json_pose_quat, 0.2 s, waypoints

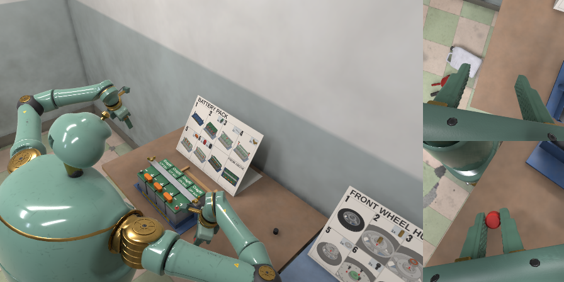R 316 -255 854, -16 26 -95, 86 52 0, 18. L 563 316 990, 34 5 -94, -17 -98 -12, 60. Base. Camera -185 -624 1800, 66 42 -62, 55 -84 2
{"right": {"position": [0.316, -0.255, 0.854], "rotation": [0.136, -0.486, -0.860, -0.074], "gripper": 0.018}, "left": {"position": [0.563, 0.316, 0.990], "rotation": [0.044, -0.980, 0.096, -0.170], "gripper": 0.060}, "base": [0.000, 0.000, 0.000]}

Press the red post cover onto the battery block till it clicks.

{"right": {"position": [0.336, -0.231, 0.876], "rotation": [0.125, -0.551, -0.821, -0.086], "gripper": 0.000}, "left": {"position": [0.563, 0.317, 0.990]}}
